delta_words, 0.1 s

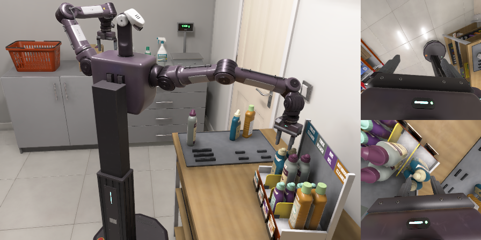R 497 697 1149, -2 100 1, -69 -2 73, 50. L -458 480 1910, 0 100 0, 93 0 -37, 110. Base. Camera 959, 2 45 89, 100 -3 0

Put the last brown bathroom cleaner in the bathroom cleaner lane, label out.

R left 1 up 19 away 10 ccw 1 L right 0 B500500500
